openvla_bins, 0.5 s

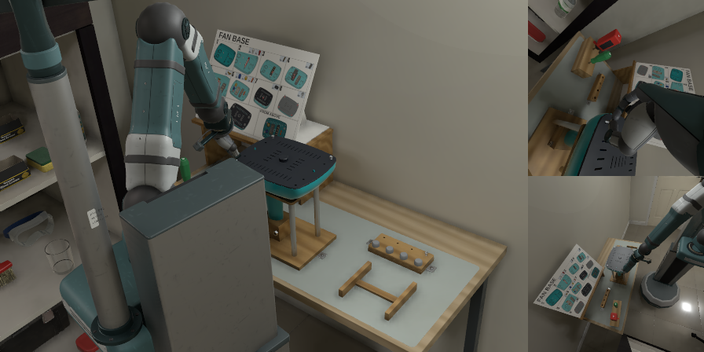R -75 -55 1754, 52 68 52, -38 -36 85, 0, tips 18 34 107, 20 53 108, 7 45 63. Base. Camera 1194, -7 -84 -54

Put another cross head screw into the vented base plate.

128 129 130 128 128 128 0 128 128 128 128 128 128 128 128 128 128 128 128
